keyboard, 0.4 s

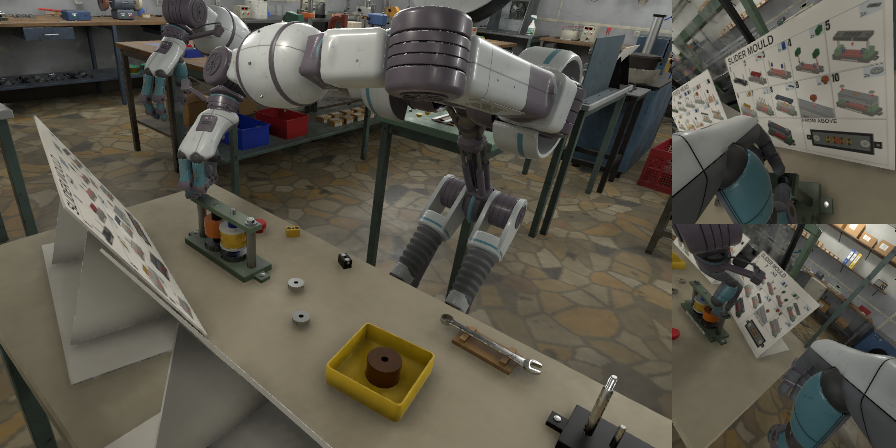R -396 311 1145, 0 100 0, -37 0 -93, 44, tips 21 26 153, 30 90 155, 6 90 154. L -247 401 854, -2 100 1, 18 -1 98, 5, tips 24 -40 133, 26 -77 136, 8 -54 92. Base. Camera 514, 3 47 88, 100 -7 0

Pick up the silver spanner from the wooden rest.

L> r1 w3 q46
